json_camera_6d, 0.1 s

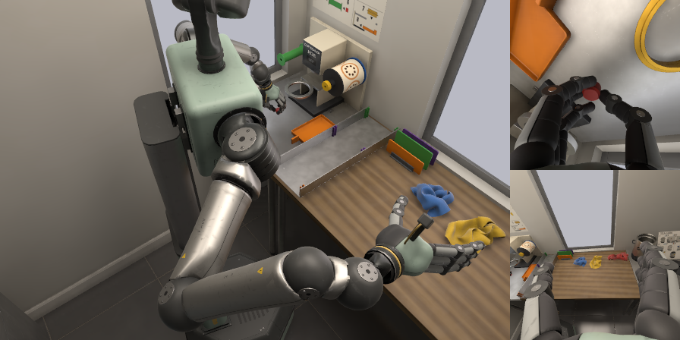R 330 106 747, 76 -28 59, 62 59 -52, 126, tips 0 -75 145, 23 74 147, 0 74 147, -23 74 147. L 102 -286 1891, 36 55 76, -92 7 38, 21, tips 0 14 143, 23 -7 144, 0 -24 147, -23 -5 143. Base. Camera 1317, -4 -66 -75
{"right": {"position": [0.330, 0.106, 0.747], "rotation": [0.203, -0.759, -0.619, 0.617, 0.590, -0.521], "gripper": 0.126, "thumb": [0.000, -0.075, 0.145], "index": [0.023, 0.074, 0.147], "middle": [0.000, 0.074, 0.147], "ring": [-0.023, 0.074, 0.147]}, "left": {"position": [0.102, -0.286, 1.891], "rotation": [-0.159, 0.832, -0.531, -0.921, 0.068, 0.383], "gripper": 0.021, "thumb": [0.000, 0.014, 0.143], "index": [0.023, -0.007, 0.144], "middle": [0.000, -0.024, 0.147], "ring": [-0.023, -0.005, 0.143]}, "base": [0.000, 0.000, 0.000]}

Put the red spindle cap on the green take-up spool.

{"right": {"position": [0.330, 0.106, 0.747], "rotation": [0.204, -0.759, -0.619, 0.616, 0.591, -0.521], "gripper": 0.126, "thumb": [0.000, -0.075, 0.145], "index": [0.023, 0.074, 0.147], "middle": [0.000, 0.074, 0.147], "ring": [-0.023, 0.074, 0.147]}, "left": {"position": [0.082, -0.297, 1.885], "rotation": [-0.050, 0.830, -0.555, -0.880, 0.226, 0.417], "gripper": 0.006, "thumb": [0.000, 0.003, 0.139], "index": [0.023, -0.008, 0.143], "middle": [0.000, -0.006, 0.141], "ring": [-0.023, -0.007, 0.143]}, "base": [0.000, 0.000, 0.000]}
